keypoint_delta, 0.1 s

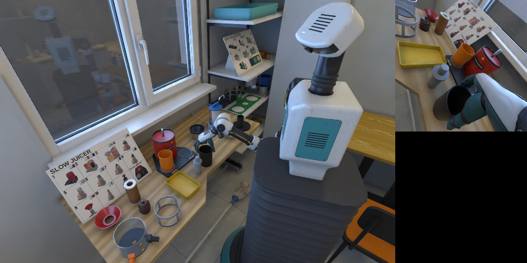R 5 781 925, 0 100 0, -100 0 4, 78, tips 15 -4 125, 23 89 126, 6 88 125, -10 40 61, -21 39 55. Base. Camera 884, -3 57 82, 100 5 0

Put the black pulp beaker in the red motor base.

R500500500485500501516500500t500507502i500499500m500492499r500501497l500501498 B500500500
